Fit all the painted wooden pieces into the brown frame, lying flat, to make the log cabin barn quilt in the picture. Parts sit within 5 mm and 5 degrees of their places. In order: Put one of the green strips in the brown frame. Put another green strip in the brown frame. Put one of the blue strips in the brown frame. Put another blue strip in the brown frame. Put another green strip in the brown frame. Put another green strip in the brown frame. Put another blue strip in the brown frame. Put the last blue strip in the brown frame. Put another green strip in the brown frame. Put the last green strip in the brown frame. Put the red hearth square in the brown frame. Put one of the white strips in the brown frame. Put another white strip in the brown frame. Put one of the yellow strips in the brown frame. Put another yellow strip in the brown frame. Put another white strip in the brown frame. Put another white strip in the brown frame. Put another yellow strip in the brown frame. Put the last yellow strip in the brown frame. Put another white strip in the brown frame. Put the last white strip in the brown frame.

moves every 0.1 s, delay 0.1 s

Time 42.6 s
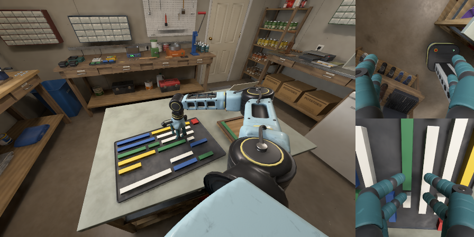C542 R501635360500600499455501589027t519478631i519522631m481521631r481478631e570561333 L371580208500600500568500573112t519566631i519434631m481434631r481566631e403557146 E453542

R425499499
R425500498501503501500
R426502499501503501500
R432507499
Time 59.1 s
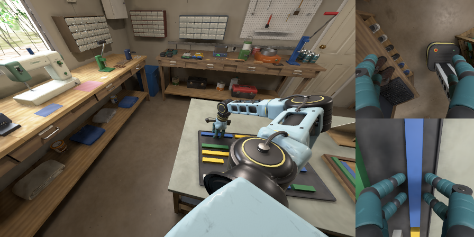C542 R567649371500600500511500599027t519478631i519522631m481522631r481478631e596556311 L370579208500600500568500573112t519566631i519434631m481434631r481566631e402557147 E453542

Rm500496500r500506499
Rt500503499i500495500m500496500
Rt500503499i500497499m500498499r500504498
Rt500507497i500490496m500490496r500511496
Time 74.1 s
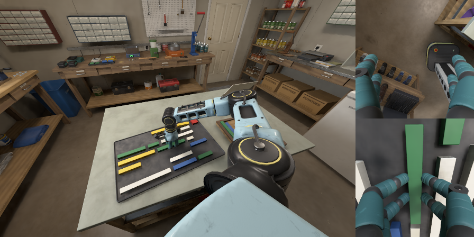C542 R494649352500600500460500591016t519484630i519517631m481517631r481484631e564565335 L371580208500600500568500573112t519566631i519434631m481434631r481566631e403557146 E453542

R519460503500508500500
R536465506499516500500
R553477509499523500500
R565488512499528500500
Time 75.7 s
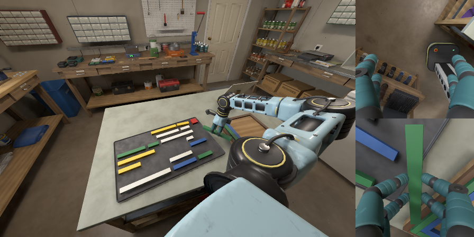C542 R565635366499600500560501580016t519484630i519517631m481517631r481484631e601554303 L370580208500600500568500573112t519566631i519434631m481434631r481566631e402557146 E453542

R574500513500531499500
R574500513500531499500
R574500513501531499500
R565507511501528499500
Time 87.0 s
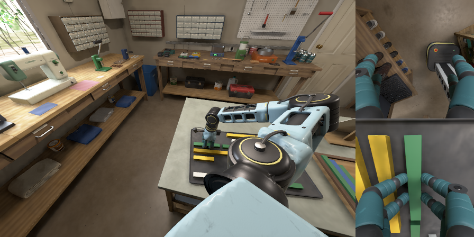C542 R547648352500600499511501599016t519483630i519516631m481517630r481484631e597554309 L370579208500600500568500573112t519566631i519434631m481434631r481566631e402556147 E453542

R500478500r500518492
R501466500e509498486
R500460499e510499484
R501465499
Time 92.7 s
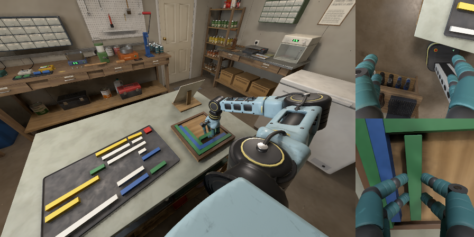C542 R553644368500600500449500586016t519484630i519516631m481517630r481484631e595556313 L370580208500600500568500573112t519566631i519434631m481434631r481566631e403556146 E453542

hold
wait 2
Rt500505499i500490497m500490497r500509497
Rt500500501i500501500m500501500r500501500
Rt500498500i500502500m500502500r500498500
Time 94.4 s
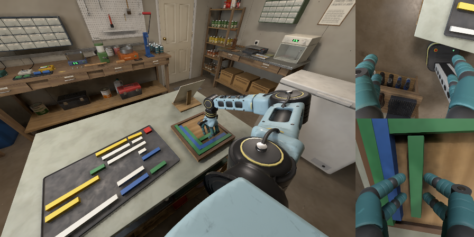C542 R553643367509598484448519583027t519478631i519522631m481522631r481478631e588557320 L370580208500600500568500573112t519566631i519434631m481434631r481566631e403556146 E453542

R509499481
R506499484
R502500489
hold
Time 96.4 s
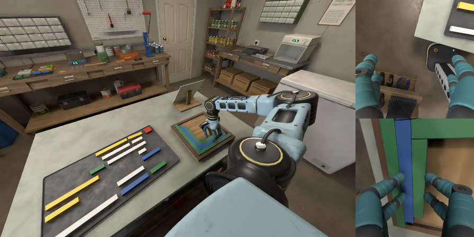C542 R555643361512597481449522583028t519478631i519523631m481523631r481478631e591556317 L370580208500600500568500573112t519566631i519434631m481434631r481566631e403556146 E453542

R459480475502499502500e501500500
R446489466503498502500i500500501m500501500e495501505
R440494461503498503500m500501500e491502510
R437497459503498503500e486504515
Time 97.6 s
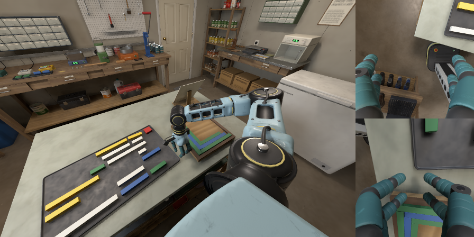C542 R505635331507599491443511581027t519478631i519522631m481522631r481478631e575560330 L370580208500600500568500573112t519566631i519434631m481434631r481566631e403556146 E453542

R437499458503498503500
R437499458503498504500
R436499457503498504500
R436500457503498504500e425508506
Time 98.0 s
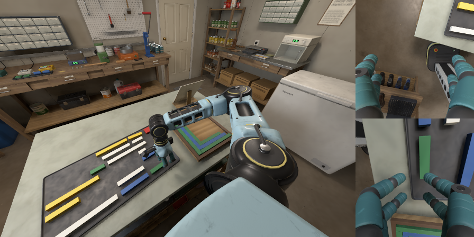C542 R486635318505600494441507580027t519478631i519522631m481522631r481478631e556563338 L371580208500600500568500573112t519566631i519434631m481434631r481566631e403556146 E453542

R436500457503498503500
R438502459503498503500
R443506461503498503500
R458516471
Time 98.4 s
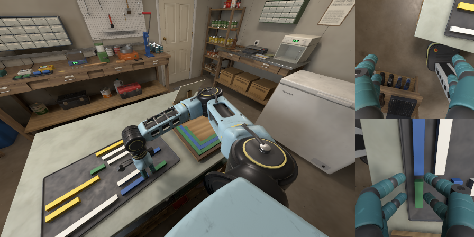C542 R466635305502600498439503579027t519478631i519522631m481522631r481478631e532565339 L371580208500600500568500573112t519566631i519434631m481434631r481566631e403556146 E453542

R475524482
R489522492
hold
hold
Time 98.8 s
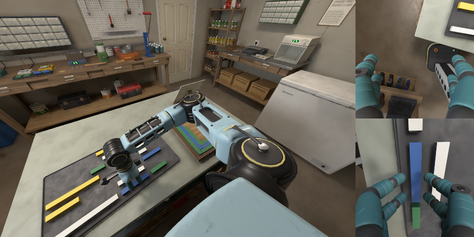C542 R455641298501600500438501578027t519478631i519522631m481522631r481478631e520570336 L371580208500600500568500573112t519566631i519434631m481434631r481566631e403556146 E453542

hold
hold
hold
hold
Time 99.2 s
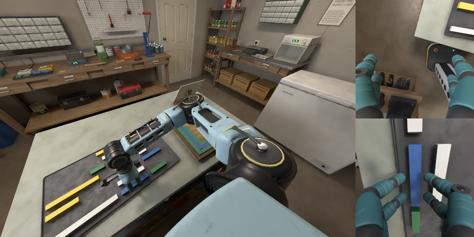C542 R454643298500600500438500578027t519478631i519522631m481522631r481478631e519570335 L371580208500600500568500573112t519566631i519434631m481434631r481566631e403556146 E453542

hold
R502500501
hold
hold
R501499501
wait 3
R501506500
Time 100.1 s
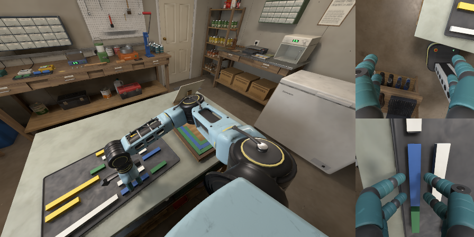C542 R454643298500600500438500578027t519478631i519522631m481522631r481478631e519570335 L371580208500600500568500573112t519566631i519434631m481434631r481566631e403556146 E453542

R501513500
R501519500e497505498
R501519500501500501500
R501513500
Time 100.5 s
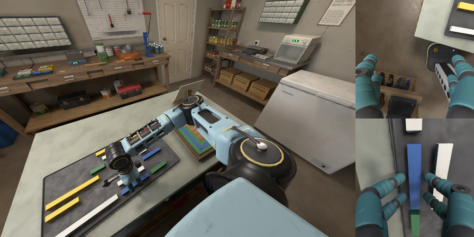C542 R454646298501600500438500578027t519478631i519522631m481522631r481478631e519572335 L371580208500600500568500573112t519566631i519434631m481434631r481566631e403556146 E453542

hold
hold
hold
hold
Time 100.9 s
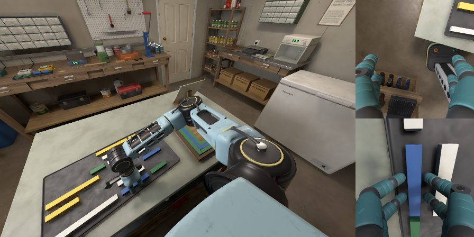C542 R454649298500600501438499578027t519478631i519522631m481522631r481478631e518572335 L371580208500600500568500573112t519566631i519434631m481434631r481566631e403556146 E453542

Rt500506500i500494500m500495500r500505500
R501500500
Rt500506500i500494500m500495500
Rt500501499i500498499
Rt500506498i500491497m500493498r500507498
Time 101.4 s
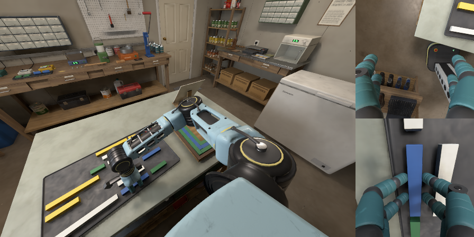C542 R454649298500600501438499578019t519482631i519518632m481518631r481482631e518572335 L371580208500600500568500573112t519566631i519434631m481434631r481566631e403556146 E453542

Rt500510495i500484493m500486494r500514494
Rt500514495i500479491m500481492r500519492
Rt500513495
R502492500r500517493
R502479500
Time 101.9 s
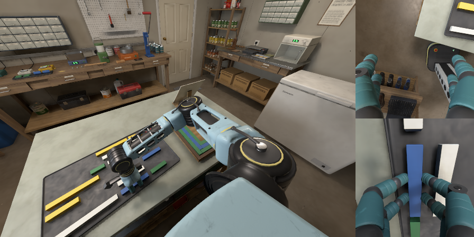C542 R454649298500600501438499578016t519484630i519517631m481517631r481484630e518572335 L371580208500600500568500573112t519566631i519434631m481434631r481566631e403556146 E453542

R506467504500503500500
R514460512500507500500
R526464522499514500500
R538476535499521500500
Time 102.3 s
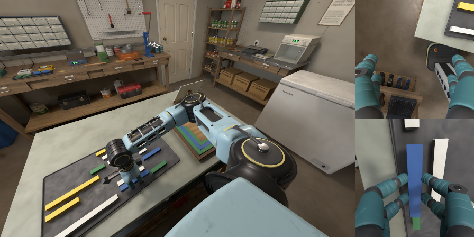C542 R456640300499600501441499581016t519484630i519517631m481517631r481484630e521569336 L371580208500600500568500573112t519566631i519434631m481434631r481566631e403556146 E453542

R548488543499527500500e561488510
R553496548500531499500
R555499550500532499500
R555500550500532499500
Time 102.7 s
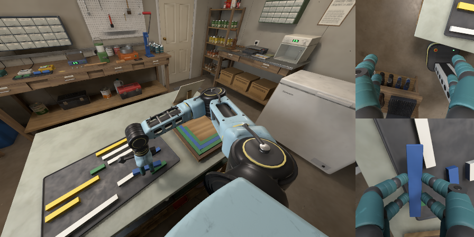C542 R470635313499600500466500594016t519484630i519517631m481517631r481484630e538565339 L371580208500600500568500573112t519566631i519434631m481434631r481566631e403556146 E453542

R556500550500532499500
R556500550500532499500
R556500550500533499500
R556500549500532500500
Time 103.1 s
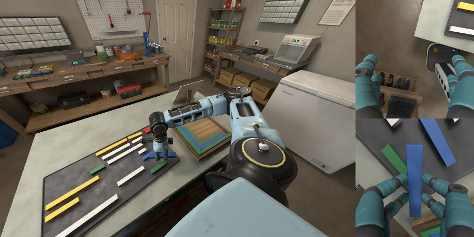C542 R487635328499600500500500600016t519484630i519517631m481517631r481484630e559563337 L371580208500600500568500573112t519566631i519434631m481434631r481566631e403556146 E453542

R556500549501532500500
R555500549501532499500
R555500549501532499500
R555500550500532499500
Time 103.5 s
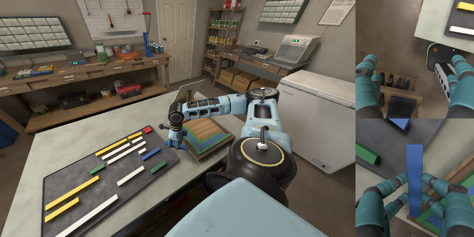C542 R503636344499600500534500594016t519484630i519517631m481517631r481484630e575560330 L371580208500600500568500573112t519566631i519434631m481434631r481566631e403556146 E453542

R555499550500532500500
R555499550500532500500
R555500549501532500500
R555500549501532499500
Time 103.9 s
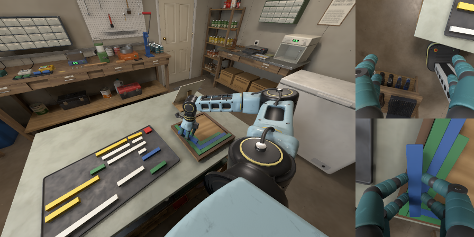C542 R520636360499600499564501577016t519484630i519517631m481517631r481484630e584558324 L370580208500600500568500573112t519566631i519434631m481434631r481566631e403556146 E453542

R547507543501528499500
R535519532501520499500
R522528518501512499500
R512529506501506500500
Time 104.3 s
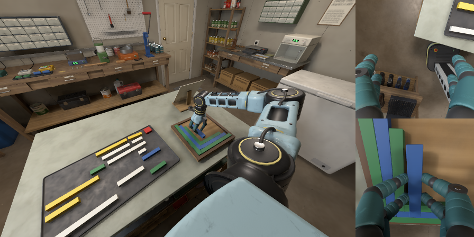C542 R534639373499600500583501556016t519484630i519517631m481517631r481484630e586557322 L370580208500600500568500573112t519566631i519434631m481434631r481566631e402556146 E453542

R506521500
R503512497
hold
hold
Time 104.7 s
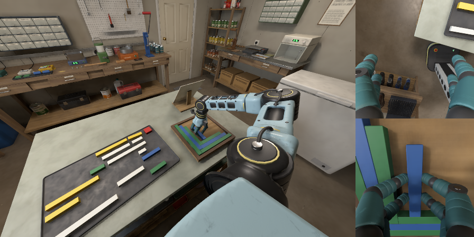C542 R537645373499600500585500553016t519484630i519517631m481517631r481484630e585558323 L370580208500600500568500573112t519566631i519434631m481434631r481566631e403556146 E453542

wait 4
R500500498
hold
hold
hold
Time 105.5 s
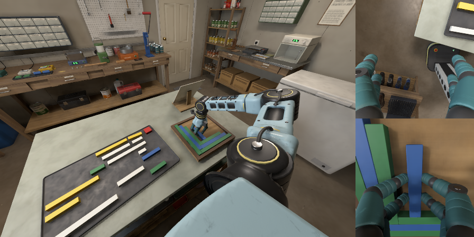C542 R536646373500600500585500553016t519484630i519517631m481517631r481484630e585558323 L370580208500600500568500573112t519566631i519434631m481434631r481566631e403556146 E453542

Rt500509497i500484494m500486495r500513495
Rt500503499i500495498m500495498r500504498
Rt500499500i500501500m500501500r500499500
Rt500497500i500503500m500503500r500497500
Rt500496500i500504500m500504500r500496500
Rr500497500
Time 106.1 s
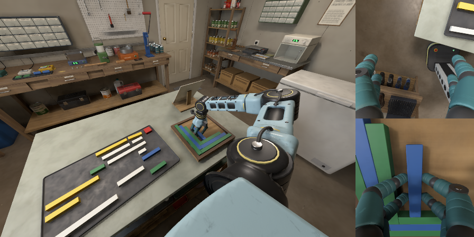C542 R536646373499600500585500553020t519482631i519518631m481519631r481482630e585558323 L370580208500600500568500573112t519566631i519434631m481434631r481566631e403556146 E453542

hold
Rt500499500
R501498499499500502500t500499500i500501500r500499500
R503494500493500510500
R503490501488500519500
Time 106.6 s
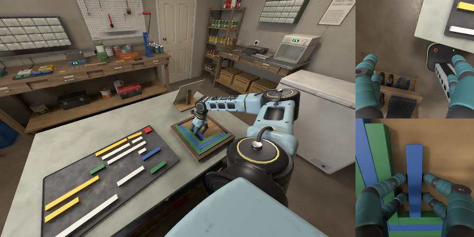C542 R536646373499600500585501553026t519479631i519521631m481521631r481479630e585558323 L370580208500600500568500573112t519566631i519434631m481434631r481566631e403556146 E453542

R500491499488500519500
R494494496
R487497492
R484498490
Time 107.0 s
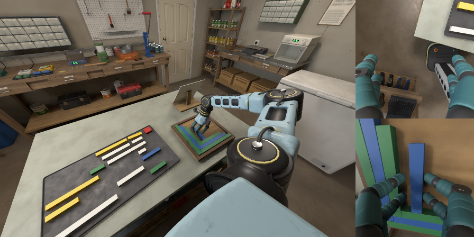C542 R536643372482598489583521552027t519478631i519522631m481522631r481479631e586557322 L370580208500600500568500573112t519566631i519434631m481434631r481566631e402556146 E453542

R486499489
R491499491
hold
R498499496
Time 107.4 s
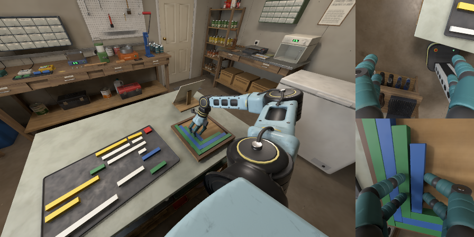C542 R532643370481597488583522552027t519478631i519522631m481522631r481479631e586557322 L370580208500600500568500573112t519566631i519434631m481434631r481566631e403556146 E453542

Rr500499501
hold
hold
R499488498501498500500
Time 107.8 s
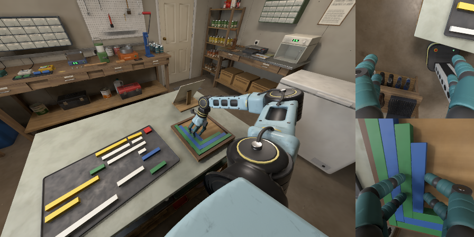C542 R531643369481597488583522551028t519478631i519523631m481523631r481478631e586557322 L370580208500600500568500573112t519566631i519434631m481434631r481566631e402556146 E453542

R496478497502495500500
R481475490504484500500i500498499m500499500
R465480481507473500500i500499499
R451488475508464500500
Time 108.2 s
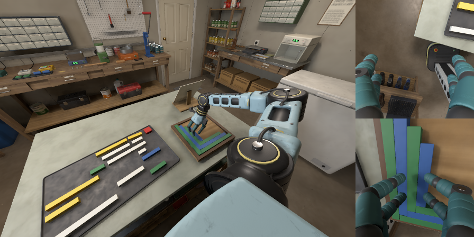C542 R528638368482598489578521559027t519478631i519522631m481522631r481478631e587556321 L370580208500600500568500573112t519566631i519434631m481434631r481566631e402556146 E453542

R444494472509460500500i500501500
R442497470509458499500
R441499470509457499500
R442499469508457499500
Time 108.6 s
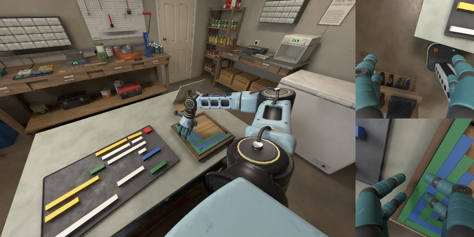C542 R511636359487599492546513588027t519478631i519522631m481522631r481478631e583558325 L370580208500600500568500573112t519566631i519434631m481434631r481566631e403556146 E453542

R442499470507457498500
R442499470507457498500e455510523
R441499470507457498500
R441499470506457498500
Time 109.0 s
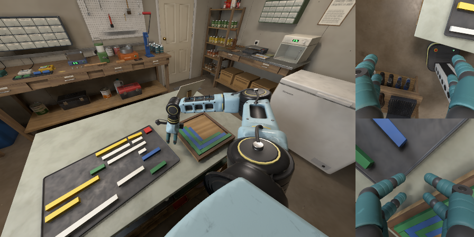C542 R493636350492600495501505600027t519478631i519522631m481522631r481478631e571562332 L371580208500600500568500573112t519566631i519434631m481434631r481566631e403556146 E453542

R442499469505457497500
R443502470505457496500
R446507472504460497500
R460516479503470498500
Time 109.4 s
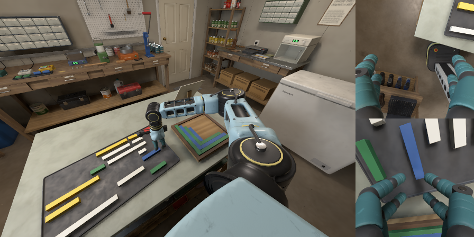C542 R475636341498600499456500590027t519478631i519522631m481522631r481478631e554566338 L371580208500600500568500573112t519566631i519434631m481434631r481566631e403556146 E453542

R476523487502482499500e468508501
R491521493e484505500
Re493502500
R501505499500499501500
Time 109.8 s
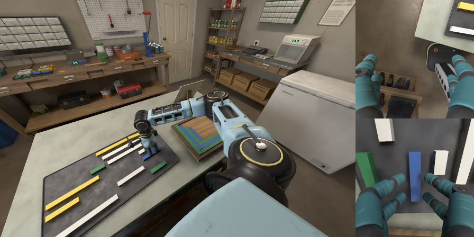C542 R467642337500600500438500579027t519478631i519522631m481522631r481478631e542568339 L371580208500600500568500573112t519566631i519434631m481434631r481566631e403556146 E453542

hold
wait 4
R501499500
R501499501
hold
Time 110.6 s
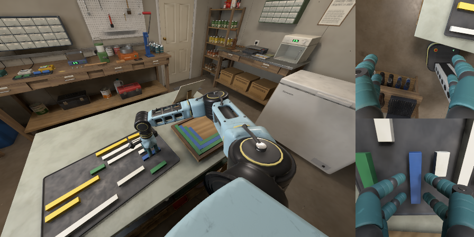C542 R467643337499600500438500578027t519478631i519522631m481522631r481478631e541568339 L371580208500600500568500573112t519566631i519434631m481434631r481566631e403556146 E453542

hold
hold
hold
R502506500
R502512500500500499500
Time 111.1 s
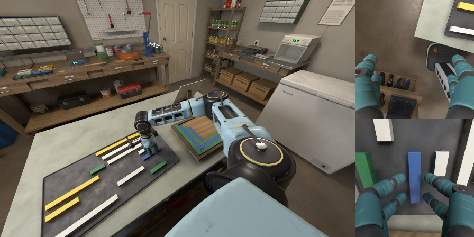C542 R467643337499600500438499578027t519478631i519522631m481522631r481478631e541568339 L371580208500600500568500573112t519566631i519434631m481434631r481566631e403556146 E453542

R502517500
R501518500
R501513500
hold
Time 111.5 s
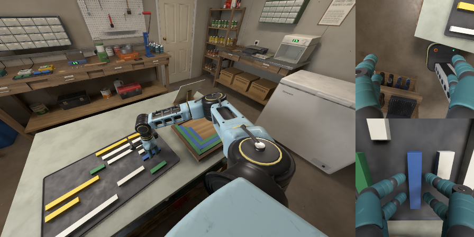C542 R467648338501600500438500578027t519478631i519522631m481522631r481478631e540570339 L371580208500600500568500573112t519566631i519434631m481434631r481566631e403556146 E453542

hold
hold
hold
Rt500504500i500496500m500496500r500506499
hold
